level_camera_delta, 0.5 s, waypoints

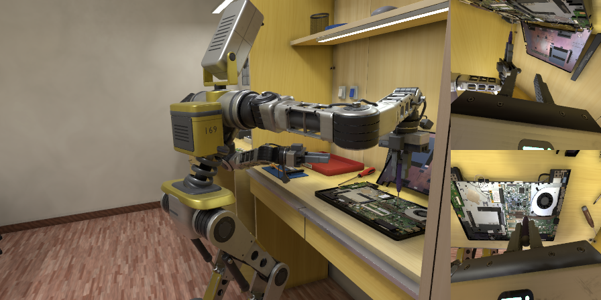R 482 273 796, 0 100 0, 54 0 -84, 13. L 323 260 952, 90 0 -43, 43 0 90, 36. Base. Camera 399, -1 22 98, 100 5 0

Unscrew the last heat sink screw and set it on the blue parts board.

R499498500500600500487 L500500500500501500500 B500500500
